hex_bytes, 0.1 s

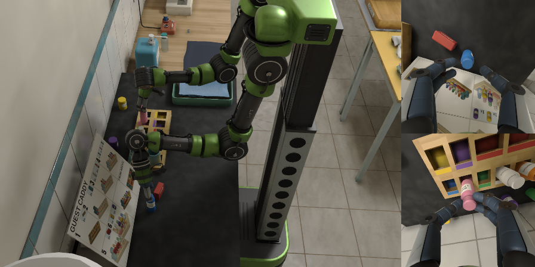R -230 1282 1318, -18 98 -1, -18 -4 -98, 16, tips 0 -16 145, 12 16 146, -12 17 146. L -168 1291 865, 9 100 2, 20 0 -98, 43, tips 0 31 145, 12 -29 147, -12 -29 146. Base. Camera 1416, 2 74 67, 100 -2 0

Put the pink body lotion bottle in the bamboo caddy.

80C8027FD800800800FD4800800800800800800800800800800800800800800800A8B800800800800800800800800800800800800
